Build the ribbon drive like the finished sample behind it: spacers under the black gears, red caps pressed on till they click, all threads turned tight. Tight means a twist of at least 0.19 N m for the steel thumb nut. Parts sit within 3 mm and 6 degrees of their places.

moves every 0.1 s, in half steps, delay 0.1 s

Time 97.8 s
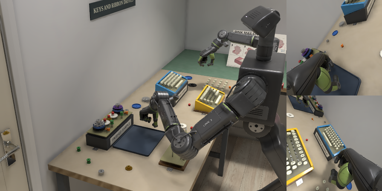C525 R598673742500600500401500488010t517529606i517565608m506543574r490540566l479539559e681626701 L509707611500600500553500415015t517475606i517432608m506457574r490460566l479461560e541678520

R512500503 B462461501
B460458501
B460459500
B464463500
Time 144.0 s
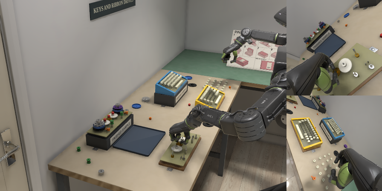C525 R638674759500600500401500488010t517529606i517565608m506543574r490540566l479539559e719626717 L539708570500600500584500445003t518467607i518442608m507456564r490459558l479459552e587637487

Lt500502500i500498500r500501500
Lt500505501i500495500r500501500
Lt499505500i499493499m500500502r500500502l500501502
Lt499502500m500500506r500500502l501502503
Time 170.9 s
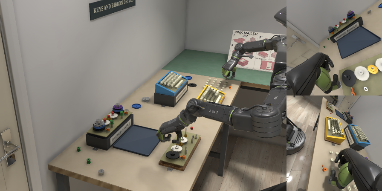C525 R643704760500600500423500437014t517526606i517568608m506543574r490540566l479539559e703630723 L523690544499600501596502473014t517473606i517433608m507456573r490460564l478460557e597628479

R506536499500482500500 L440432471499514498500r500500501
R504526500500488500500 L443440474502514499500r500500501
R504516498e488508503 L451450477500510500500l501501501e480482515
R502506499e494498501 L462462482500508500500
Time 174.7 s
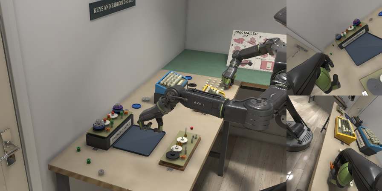C525 R644716758500600500433500426005t517532606i518560608m506543574r490540566l479539559e695634725 L504673536500600500592500461014t517473606i517433608m507456574r490460566l479461560e591624484

Ri501495500
Ri500495500
Ri500495500
Rt500503500i500498499r500500499
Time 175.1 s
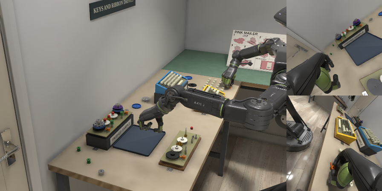C525 R644716758500600500433500426006t517528606i519554608m506543574r490540566l479539559e695634725 L504673536500600500592500461014t517473606i517433608m507456574r490460566l479461560e591624484

Rt500504500i500498499r499500500
Rt500501500
Rt500501499i501495498m500500499r500500499l500500499
Rt500502498i501494497m500500497r500500497l501500497
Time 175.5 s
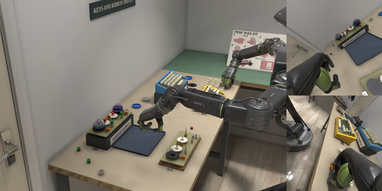C525 R644716758500600500433500426003t517530607i519553608m506543574r490540566l479539559e695634725 L504673536500600500592500461014t517473606i517433608m507456574r490460566l479461560e591624484

Rt500503498
Rm500500497r500500497
Rm500500497r500500497l500500498
Rt500503498m500500497l500500498
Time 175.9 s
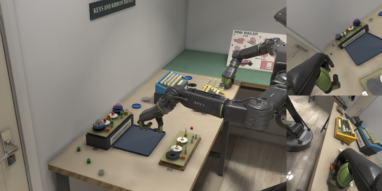C525 R644716758500600500433500426003t517530607i519553608m507544571r490540563l479539557e695634725 L504673536500600500592500461014t517473606i517433608m507456574r490460566l479461560e591624484

Rm500500497r500500497l500500498
Rm500500497r500501498l501501498
R502494499
R501486497m500501498r500501499l500501498
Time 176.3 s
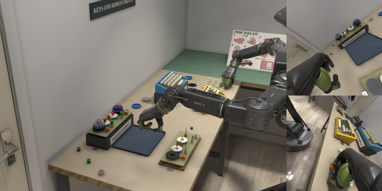C525 R644716758500600500433500426003t518530607i519553609m507544567r490540560l479539554e695634725 L504673536500600500592500461014t517473606i517433608m507456574r490460566l479461560e591624484

R493474494500502500500
R483466490500508500500m500501499r500501499l500501499
R466458482500512500500
R451454473500516500500
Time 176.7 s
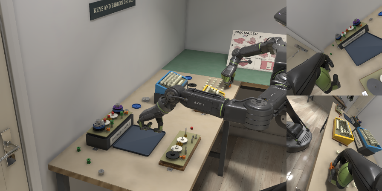C525 R642711757500600500431500428004t518530607i519553609m507545565r490541558l479541552e698633725 L504673536500600500592500461014t517473606i517433608m507456574r490460566l479461560e591624484

R437450464500522500500r499501499
R429450456500526500500
R424446450501528502500
R423446442501528502500
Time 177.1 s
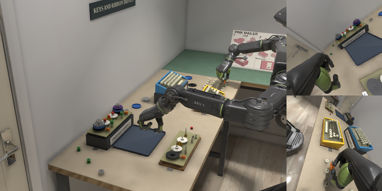C525 R629701750500600500421500439004t518530607i519553609m507545565r490542558l479541552e701630724 L504673536500600500592500461014t517473606i517433608m507456574r490460566l479461560e591624484

R426448438498530501500
R427450436498530501500
R427456431498532501500
R428466424498534501500
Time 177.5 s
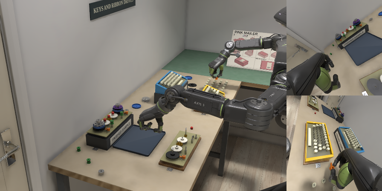C525 R612691737500600500409500457004t518530607i519553609m507545565r490542558l479541552e701628724 L504673536500600500592500461014t517473606i517433608m507456574r490460566l479461560e591624484

R431476419501534502500e469490509
R435486415501534502500e461490510
R439492408498534501500e451494508
R445498406498536501500e440496506 L502500499
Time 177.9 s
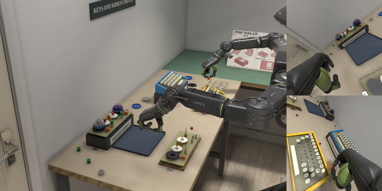C525 R597685720500600501402500481004t518530607i519553609m507545565r490542558l479541552e695626725 L504673536500600500592500461014t517473606i517433608m507456574r490460566l479461560e591623484

R448496405498536501500e428494505
R454498402498536501500
R460500402500536500500
R463500398501536502500
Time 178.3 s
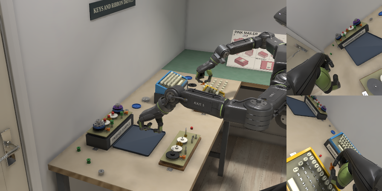C525 R586685699500600500400500506004t518530607i519553609m507545565r490542558l479541552e680626726 L504673536500600500592500461014t517473606i517433608m507456574r490460566l479461560e591624484

R469500396499536503500
R477504395498536501500e385506469
R482508392498536501500e380506458
R488510394500536500500e378514443
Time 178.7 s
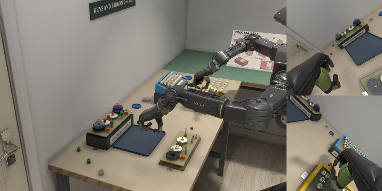C525 R579686676500600500405500532004t518530607i519553609m507545565r490542558l479541552e657627722 L504673536500600500592500461014t517473606i517433608m507456574r490460566l479461560e591624484

R496514393500536500500e378516428
R500516393498536501500
R506518397498536501500
R511516399500534500500e411530403
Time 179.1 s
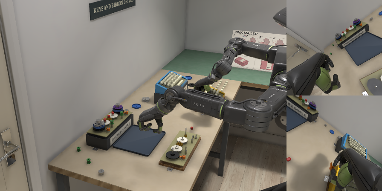C525 R577689653500600500417499556004t518530607i519553609m507545565r490542558l479541552e631631707 L504673536500600500592500461014t517473606i517433608m507456574r490460566l479461560e591625484

R515520413499530498500e426506408
R513520429500526500500e442494420
R514518451500518500500e461494438
R511514469500510500500e478496464
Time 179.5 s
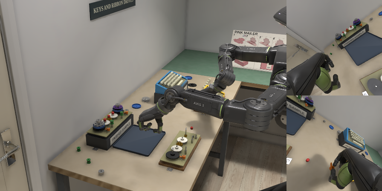C525 R579694633500600501432499574004t518530607i519553609m507545565r490542558l479541552e615634687 L504673536500600500592500461014t517473606i517433608m507456574r490460566l479461560e591624484

R506510489500506500500e490500481
R504504498e496502491
Re498498494
hold
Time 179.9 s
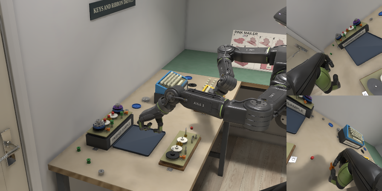C525 R580696629500600501437499577004t518530607i519553609m507545565r490542558l479541552e612633682 L504673536500600500592500461014t517473606i517433608m507456574r490460566l479461560e591624484

hold
hold
hold
R503498503
hold
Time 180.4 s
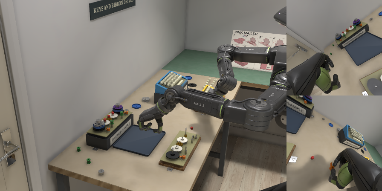C525 R580696629500600501436499577004t518530607i519553609m507545565r490542558l479541552e612633682 L504673536500600500592500461014t517473606i517433608m507456574r490460566l479461560e591624484

hold
hold
B500503500
B500511500
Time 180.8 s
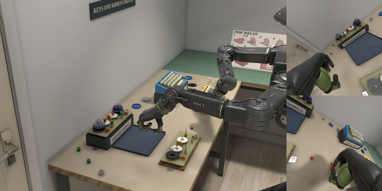C525 R580696629500600501436499577004t518530607i519553609m507545565r490542558l479541552e612633682 L504673536500600500592500461014t517473606i517433608m507456574r490460566l479461560e591624484

B500522500
R499498494500500500500 B501532501
B501541501
B501547501
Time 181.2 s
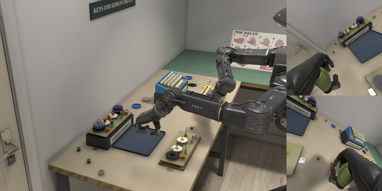C525 R576696620500600500436500577004t518530607i519553609m507545565r490542558l479541552e609633674 L500673527500600500592500461014t517473606i517433608m507456574r490460566l479461560e587624476

B500551501
B500551501
B501547501
B501542501
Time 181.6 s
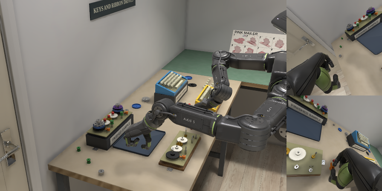C525 R567696599500600501436500577004t518530607i519553609m507545565r490542558l479541552e600633655 L491673505500600501592500461014t517473606i517433608m507456574r490460566l479461560e579624456

B501534500
B500524500
B500512500
hold
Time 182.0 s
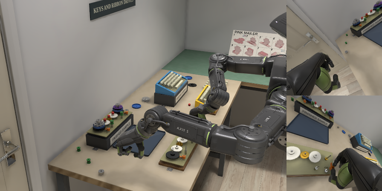C525 R561696586500600501436500577004t518530607i519553609m507545565r490542558l479541552e594633641 L485673492500600501592500461014t517473606i517433608m507456574r490460566l479461560e573624442

hold
hold
hold
hold
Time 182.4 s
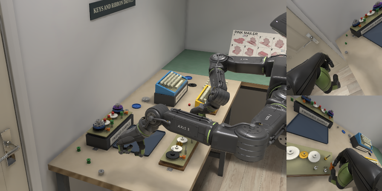C525 R562696588500600500436500577004t518530607i519553609m507545565r490542558l479541552e594633641 L486672494500600500592500461014t517473606i517433608m507456574r490460566l479461560e572624441

hold
Rt499503498
R504498505
hold
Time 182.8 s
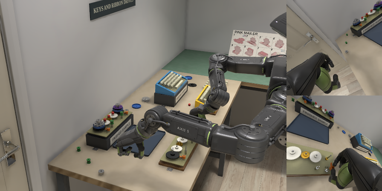C525 R561696587500600501436500577004t517530607i519553609m507545565r490542558l479541552e593633640 L486673493500600500592500461014t517473606i517433608m507456574r490460566l479461560e573624441

hold
R502508504
R502516506500502500500 L502498499
R502518506
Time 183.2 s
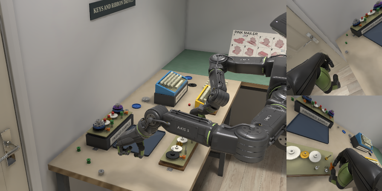C525 R561698587500600500436500577004t517530607i519553609m507545565r490542558l479541552e593634640 L486673493500600500592500461014t517473606i517433608m507456574r490460566l479461560e573624441

R502516504
R503512503
hold
R503500501
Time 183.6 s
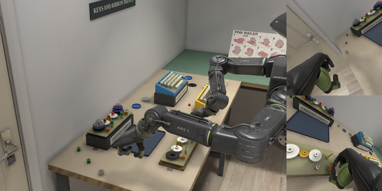C525 R561701588500600500437500577004t517530607i519553609m507545565r490542558l479541552e594636641 L486673493500600500592500461014t517473606i517433608m507456574r490460566l479461560e573624441

hold
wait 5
R504502500500502500500
R504504500500504500500
R504506500500504500500
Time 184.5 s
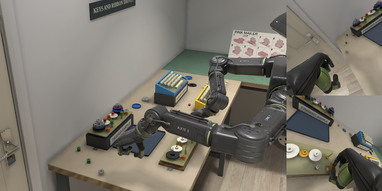C525 R561702588500600500438500578004t517530607i519553609m507545565r490542558l479541552e594636640 L486673493500600500592500461014t517473606i517433608m507456574r490460566l479461560e573624441

R503506501
R503504501
R503504501
R503504501
